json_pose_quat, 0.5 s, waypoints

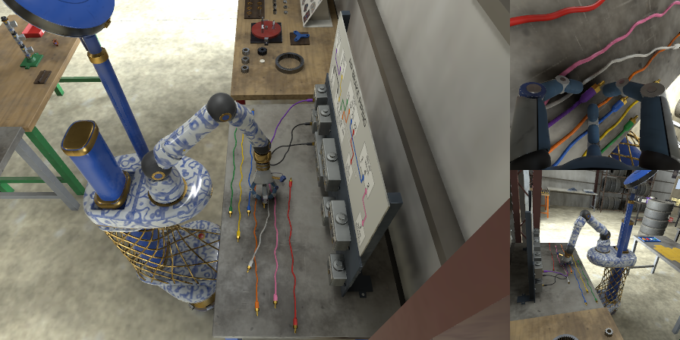R 454 28 21, 4 -55 -84, -82 -50 29, 34, tips 0 -28 135, 18 10 132, -24 10 133. Base. Camera 475 -745 1305, -4 59 -81, 100 3 -3
{"arm": {"position": [0.454, 0.028, 0.021], "rotation": [0.244, 0.853, -0.435, 0.150], "gripper": 0.034, "thumb": [0.000, -0.028, 0.135], "index": [0.018, 0.010, 0.132], "middle": [-0.024, 0.010, 0.133]}, "base": [0.000, 0.000, 0.000]}

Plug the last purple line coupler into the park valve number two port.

{"arm": {"position": [0.453, 0.037, 0.035], "rotation": [0.172, 0.910, -0.357, 0.127], "gripper": 0.027, "thumb": [0.000, -0.021, 0.133], "middle": [-0.019, 0.010, 0.133]}}
